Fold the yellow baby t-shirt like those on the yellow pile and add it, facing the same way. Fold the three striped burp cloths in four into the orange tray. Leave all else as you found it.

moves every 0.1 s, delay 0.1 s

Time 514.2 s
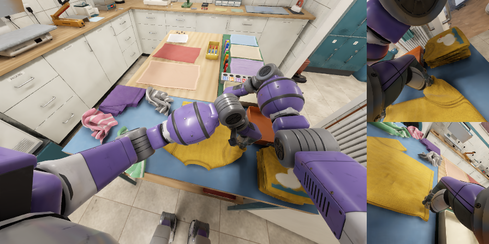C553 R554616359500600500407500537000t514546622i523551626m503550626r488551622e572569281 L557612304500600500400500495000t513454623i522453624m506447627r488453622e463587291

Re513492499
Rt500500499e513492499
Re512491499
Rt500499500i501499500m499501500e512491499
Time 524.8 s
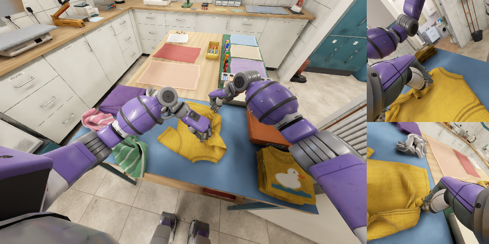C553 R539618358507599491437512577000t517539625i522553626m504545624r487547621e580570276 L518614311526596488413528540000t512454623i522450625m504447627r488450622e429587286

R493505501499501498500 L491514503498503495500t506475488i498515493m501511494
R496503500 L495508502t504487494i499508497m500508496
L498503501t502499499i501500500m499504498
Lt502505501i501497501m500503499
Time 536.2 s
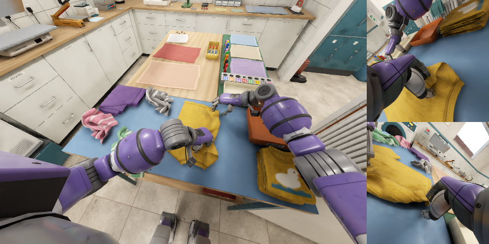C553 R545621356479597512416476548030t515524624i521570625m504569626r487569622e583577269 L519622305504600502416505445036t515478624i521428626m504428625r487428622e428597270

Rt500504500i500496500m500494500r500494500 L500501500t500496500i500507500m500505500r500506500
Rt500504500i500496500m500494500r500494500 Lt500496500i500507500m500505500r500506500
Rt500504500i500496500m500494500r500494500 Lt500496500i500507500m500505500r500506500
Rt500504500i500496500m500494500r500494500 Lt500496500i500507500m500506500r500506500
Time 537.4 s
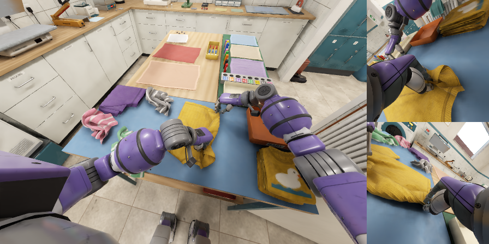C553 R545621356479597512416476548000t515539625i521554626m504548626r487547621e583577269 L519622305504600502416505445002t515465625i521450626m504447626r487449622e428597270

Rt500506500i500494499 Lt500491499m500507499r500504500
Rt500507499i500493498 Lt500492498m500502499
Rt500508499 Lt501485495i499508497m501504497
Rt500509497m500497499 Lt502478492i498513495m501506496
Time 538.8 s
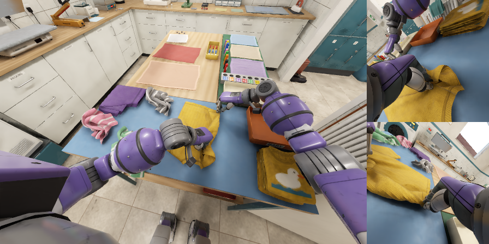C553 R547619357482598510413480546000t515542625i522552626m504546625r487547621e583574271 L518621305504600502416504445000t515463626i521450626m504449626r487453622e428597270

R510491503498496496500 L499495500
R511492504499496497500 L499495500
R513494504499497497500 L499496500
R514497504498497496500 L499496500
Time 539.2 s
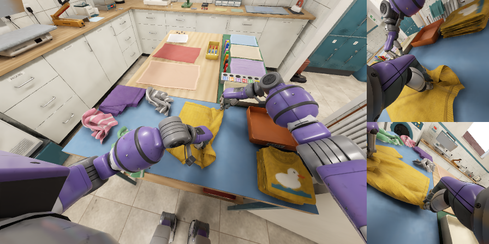C553 R551616358486599507411484542000t515542625i522552626m504546625r487547621e583570274 L518619306504600502416505445000t515463626i521450626m504449626r487453622e428597271

R514500504498496496500 L499496500
R512502504498496497500 L498496501
R511503502499498497500 L498496501
R509502502499499498500 L499496500
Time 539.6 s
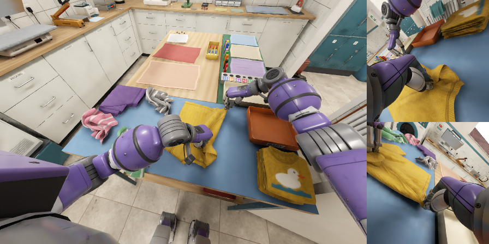C553 R557616359491600504408490537000t515542624i522552626m504546625r487547621e581565279 L517617306504600502416505446000t515463626i521450626m504449626r487453622e428596272

R506502501
hold
hold
hold
hold
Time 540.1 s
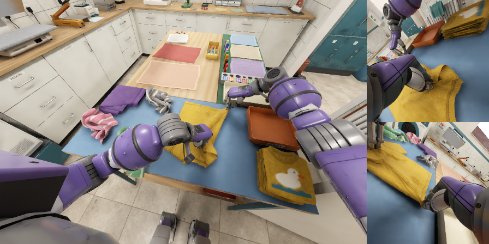C553 R558616360492600503408491537000t515543624i522552626m504546625r487547621e580563280 L517617306504600502416505446000t515463626i521450626m504448626r487453622e428596272

hold
Lt502481493i499510496m500506497r500499500
Lt501492496i500500499m500497498r500491500
Lt501505498i500487501m500488499r500485500
Lt501509499i500483501m501487499r500484500
R500500500 Lt501511500i500482500m501488500r500488500
L500499500i500491498m500494500
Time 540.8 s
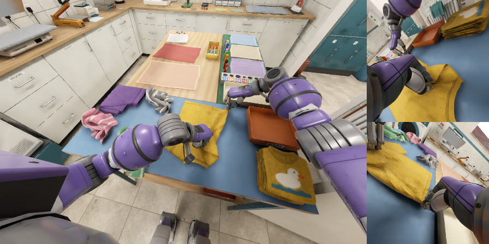C553 R558616360492600503408491537000t515543624i522552626m504546625r487547621e580563280 L517617306504600502416505446017t515469624i521438626m504436625r487437622e428596272

Lt500502500i500498499m500499500
hold
hold
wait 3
R497498501499500497500 L501496499500505502500t500506500i500494500m500494500r500494500
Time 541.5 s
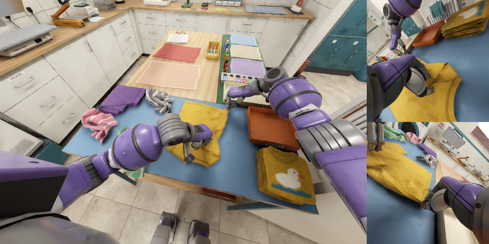C553 R558616360492600503408491537000t515543624i522552626m504546625r487547621e580563280 L517617306504600502416505445025t515473624i521433625m504434625r487433622e428596272

R494495502498500495500 L502492498500509503500t500508500i500492500m500492500r500492500
R491493503498500495500 L504490497499511504500
R489494503498500495500 L506490496498512505500i500497500
R487494504498501494500 L509490495499512505500
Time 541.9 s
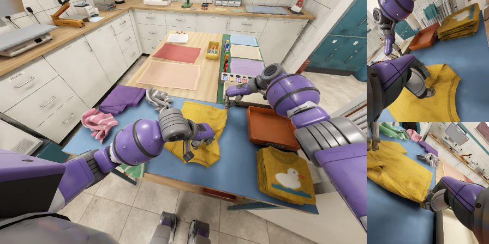C553 R556615360498600501407498537000t515543624i522552626m504546625r487547621e579562282 L518613305499600502410500456039t515480624i521426625m504426625r487425622e431594278

R486495504498501494500 L512491494499512504500
R485497504498500495500 L514493494499511504500
R484498504498500495500 L515494493499511504500
R484500504498501495500 L516497493499512504500
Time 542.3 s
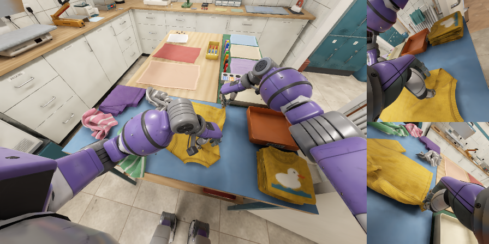C553 R551613362505600498408506538000t515543624i522552626m504546625r487547621e576561284 L523610302494600501405494471040t515481624i521426625m504426625r487425622e436592283

R484502504498501495500 L516499493498512504500
R484504504497500495500 L516500493498511504500
R485505504497500494500 L516502493499511504500
R486507503498501494500 L516504493499512504500
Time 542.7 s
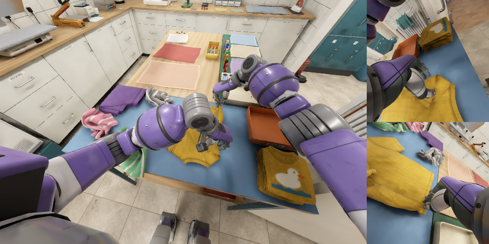C553 R544614363514599494409515538000t515543624i522552626m504546625r487547621e567558288 L530610299487599500401487490040t515481624i521426625m504426625r487425622e447589289

R487508503498501495500 L514505494499512504500
R490510502498501495500 L512506495499511504500
R492510502498500495500 L510508495499510504500
R494509501499500496500 L508509496499507503500
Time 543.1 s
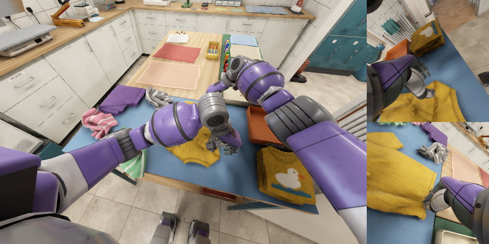C553 R539617364521597491411523539000t515543624i522552626m504546625r487547621e562556290 L535612297481598502402481505040t515481624i521426625m504426625r487425622e453588291

R496508501 L506508497500504501500
L503505498
hold
R500500500
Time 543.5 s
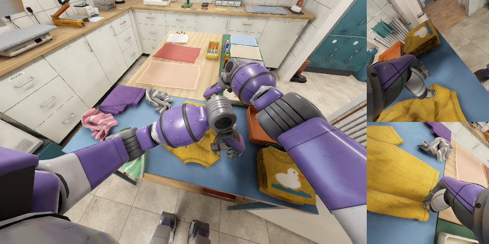C553 R538620365524597490412526539000t515543624i522552626m504546625r487547621e557555292 L537615296479598503403479512040t515481624i521426625m504426625r487425622e456587291

hold
hold
L498506500500501500500
L497511500500503500500
L496514500500503500500
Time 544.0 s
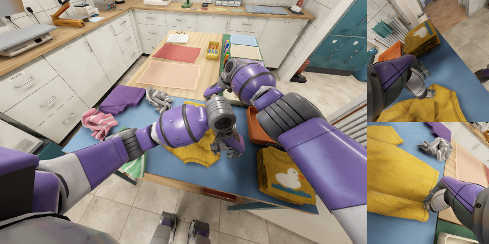C553 R538620365524597490412526539000t515543624i522552626m504546625r487547621e557555292 L537616296479598503403479513040t515481624i521426625m504426625r487425622e455588291

L496513500500503500500
L494509500
L491503501500501500500
L490499502
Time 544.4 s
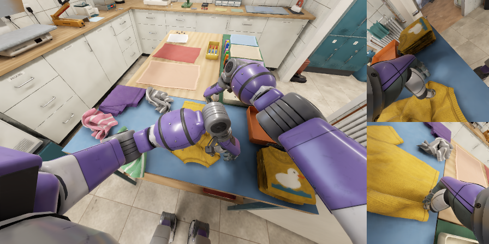C553 R538620364524597490412526539000t515543624i522552626m504546625r487547621e557555292 L535621296479598504404479516040t515481624i521426625m504426625r487425622e452589290

L490498502
L490499502
L490499502
L490498503
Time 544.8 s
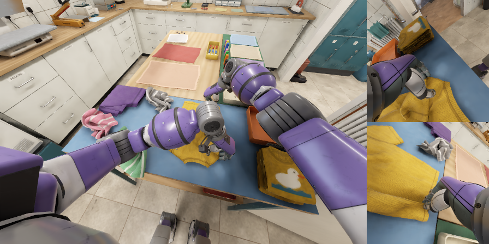C553 R538620364524597490412526539000t515543624i522552626m504546625r487547621e557556292 L531620296479598504404479517040t515481624i521426625m504426625r487425622e449589290

L490498503
L490498502
L491498502
L490499503
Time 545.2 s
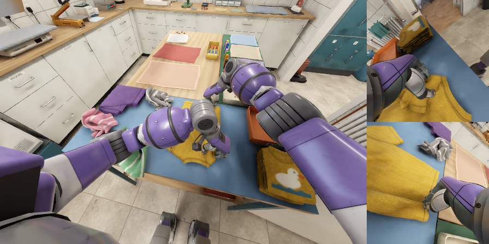C553 R538620364524597490412526539000t515543624i522552626m504546625r487547621e557555292 L527619297479598504404479517040t515481624i521426625m504426625r487425622e445588290

L490499503
L490499503
L490499503
L491500502
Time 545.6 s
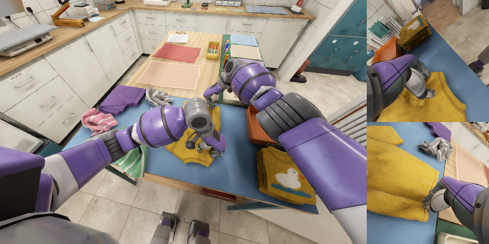C553 R538620364524597490412526539000t515543624i522552626m504546625r487547621e557555292 L522619299479598504404479517040t515481624i521426625m504426625r487425622e440588290

L491500502
L490500503
L490500503
hold
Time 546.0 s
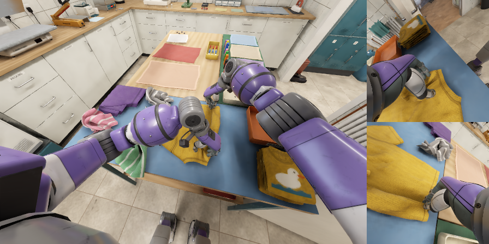C553 R538620364524597490412526539000t515543624i522552626m504546625r487547621e557555292 L518619300479598504404479517040t515481624i521426625m504426625r487425622e437587289

L498500500
hold
hold
hold
R499500501t502517493 L498493501500500498500
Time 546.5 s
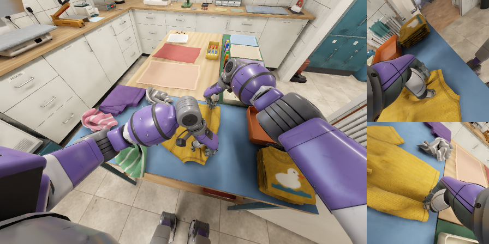C553 R538620364524597490412526539000t515543624i522552626m504546625r487547621e557555292 L517619300479598504404479517040t515481624i521426625m504426625r487425622e435587289

Rt502509496i498494497m500502499r500506501 L495486503499499496500
R498499501t501494499i499507499m499516502r500511501 L489483506499499495500
R498500501t501482501i499516500m499523502r500520501 L485484507499499495500
Rt501480501i499519500m500516500r500514500 L480485510499499495500
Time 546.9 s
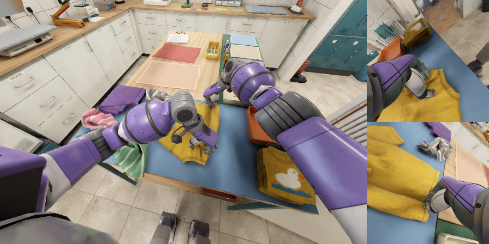C553 R537620365524597490412526539000t514543623i522554626m504551626r487552622e556555292 L515614301484599503403484516040t515481624i521426625m504426625r487425622e432586289

R499499502500500501500i499512500m501510499r501509499 L477487512499499495500
R499494502502501503500t500495499i500504499m501503498r501506499 L475490513499499496500
R500488502503503506500t500499500r500504500 L473492514499500496500
R505485500504504508500i500499500e531510490 L472493515499500495500
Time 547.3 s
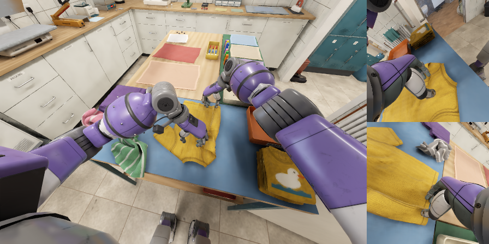C553 R537619366522597491411524539030t515524624i521570625m504569626r488567621e556555292 L506608306491600501401491515040t515481624i521426625m504426625r487425622e422582288

R507483498504504508500e531508489 L471494515500499495500
R510484495504503508500e531509487 L471496515500499496500
R513485494504503508500e530510486 L471497515499499496500
R516486493504503508500 L472497514499499495500
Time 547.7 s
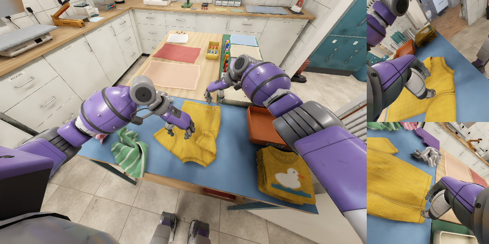C553 R539613365511599495412512545030t515524625i521569625m504569625r487570622e569559287 L494606312498600501401498514040t515481624i521426625m504426625r487425622e410578283

R517488491504504508500 L474498514499499495500
R517489491504504508500 L476498513499499495500
R517492491503503507500 L477499512499499496500
R515494492503502506500 L480500510
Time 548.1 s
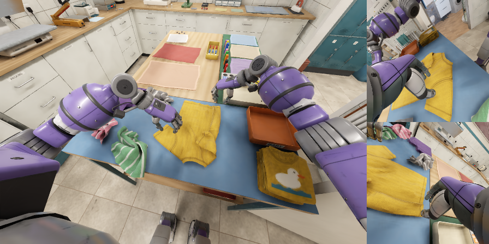C553 R545607362499600502414498550030t515524625i521569625m504569625r487570622e581563280 L483605318506600499401506512040t515481624i521426625m504426625r487425622e401574279

R512495494502502504500 L483499509500500499500
R507497497501501502500 L490500505
hold
hold
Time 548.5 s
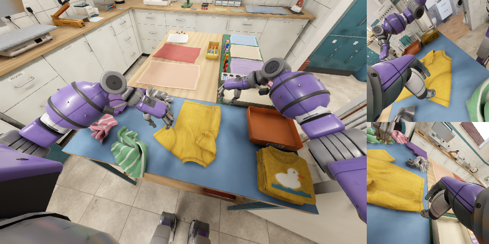C553 R550605360493600505415491552030t515524625i521569625m504569625r487570622e587565275 L476605321509600499401509512040t515481624i521426625m504426625r487425622e398571277

hold
R500499492502504502500t500502500i500498500m500498500r500498500 L499502501500498501500t500499500r500501500
R499498483504507503500t500505499m500499500 L497505501500496502500t500495500i500502500m500501500
R500498476505509504500t500502500m500499500 L496507500500496502500t500499500i500501500
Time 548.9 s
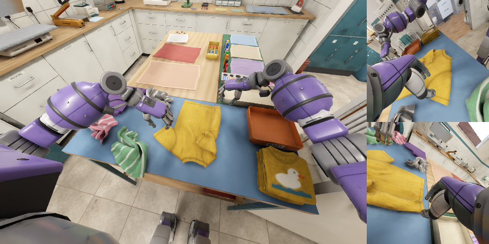C553 R550605357491599507417489555028t515525625i521568625m504568625r487569622e588567273 L475605322508600499401508510040t515480624i521426625m504426625r487425622e398571276

R499497473506509504500 L495509500500496502500t500496500i500502500
R498498471505509504500 L495511501500496502500t500502500i500500501
R497498471505509505500 L496512501501496503500i500499500
R496499468505509505500 L497512501501496503500i500499500
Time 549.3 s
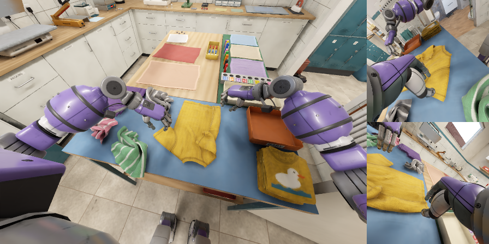C553 R549603345487598518428478566026t515526624i521567625m504568625r487568622e600574254 L473610322504600500400504504037t515479624i521427626m504427625r487426622e396572274

R496498466505508504500 L499512500500496502500
R495499464505508504500 L499512500500496502500
R494500465505508504500 L500511500500497502500
R492501464505509504500 L500509500500497502500
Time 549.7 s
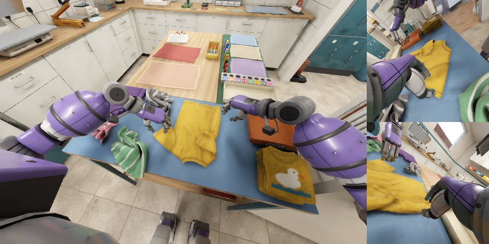C553 R547603331484595527438469572026t515526624i521567625m504568625r487568622e606577237 L472615322501600500400501498039t515480624i521426625m504427625r487426622e396573273

R491502463505509504500 L500508500
R490503464505508505500
R489504464505508505500 L500502500
R488505465505509504500
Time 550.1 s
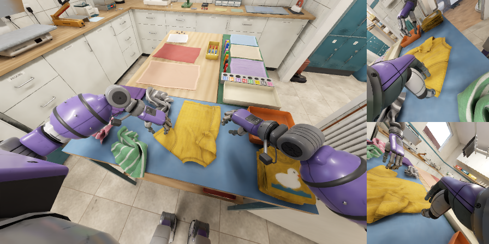C553 R543603315482591537450459577026t515526624i521567625m504568625r487568622e606580219 L472617322500600500400500496039t515480624i521426625m504427625r487426622e397573273

R487507466505509504500
R486509468506509504500
R485511471506509504500
R485513475505509503500
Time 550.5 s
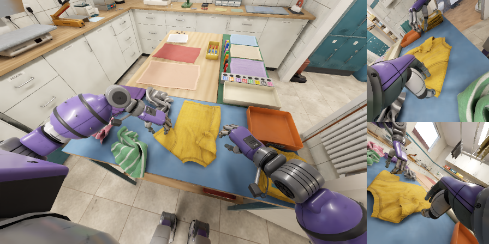C553 R537606302482587547463450578026t515526624i521567625m504568625r487568622e595587199 L472617322500600500400500497039t515480624i521426625m504427625r487426622e397573273

R484516478505509503500
R484518485505508503500
R485519492504507503500
R488518499502504502500
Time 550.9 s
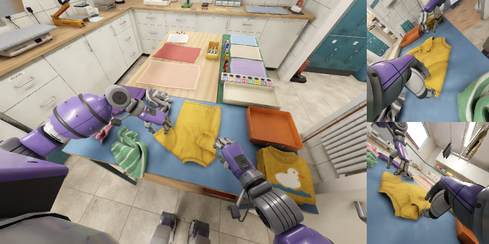C553 R531613296484582555476443578026t515526624i521567625m504568625r487568622e576593183 L472617322500600500400500497039t515480624i521426625m504427625r487426622e397573273

R491516504
R495510504
R498504502
hold
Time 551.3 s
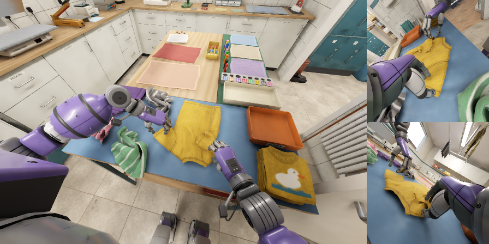C553 R528618297484582555477443579026t515526624i521567625m504568625r487568622e571595183 L472617322500600500400500497039t515480624i521426625m504427625r487426622e397573272

hold
R501500504 L500505500
R501500508 L499511500
R501501509 L499512500
R502500509 L500510500
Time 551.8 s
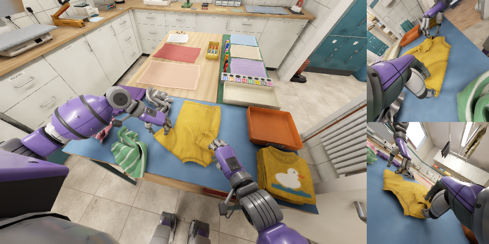C553 R529618298484582555477443579026t515526624i521567625m504568625r487568622e572595185 L472619322500600500400500497039t515480624i521426625m504427625r487426622e397574272

R502500509 L500508500
R502500509 L500506500
R501500509 L500504500
R501500508
